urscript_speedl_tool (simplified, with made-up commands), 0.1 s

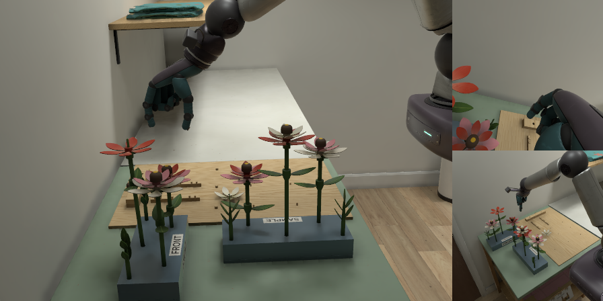R -129 285 991, -6 99 -11, -94 -2 34, 41, tips 15 9 124, 15 85 125, 7 44 74, -10 40 66, -21 39 60. Base. Camera 532, -1 33 94, 100 4 0

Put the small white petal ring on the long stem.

speedl(in_tool([-0.220, -0.057, 0.169, -0.03, 0.07, 0.28]), a=5)
rq_move(147)
set_thumb([0.000, 0.000, 0.000])
set_index([0.000, 0.000, 0.000])
set_middle([0.000, 0.000, 0.000])
set_ring([0.000, 0.000, 0.000])
set_little([0.000, 0.000, 0.000])
set_base([0.000, 0.000, 0.00])
